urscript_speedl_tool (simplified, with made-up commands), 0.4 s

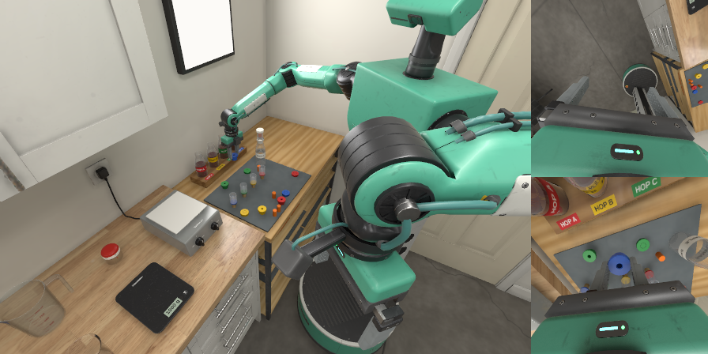R -173 772 1127, 0 100 -1, 64 1 77, 38. L 101 343 172, 0 100 0, -30 0 95, 110. Base. Camera 932, -1 64 77, 100 1 0

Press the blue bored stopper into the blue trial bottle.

right: speedl(in_tool([0.154, 0.139, -0.112, 0.00, 0.00, -0.02]), a=5)
right: rq_move(190)
left: speedl(in_tool([0.000, 0.000, 0.000, 0.00, 0.00, 0.00]), a=5)
left: rq_move(0)
set_base([0.000, 0.000, 0.000])
